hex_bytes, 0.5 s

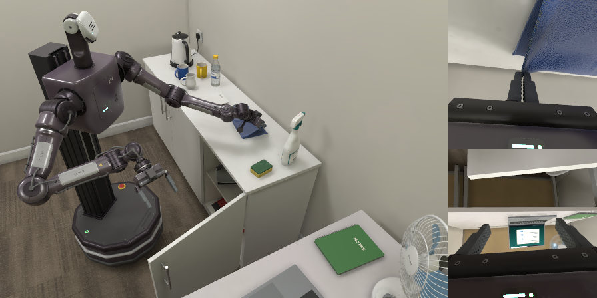R -214 926 818, 56 58 -60, 73 0 68, 110. L 240 1009 1430, 61 67 42, -56 -1 83, 3. Camera 1802, 2 64 77, 100 -2 0

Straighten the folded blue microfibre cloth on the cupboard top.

8008008008008008000007AB7B178785B7F6827FAA
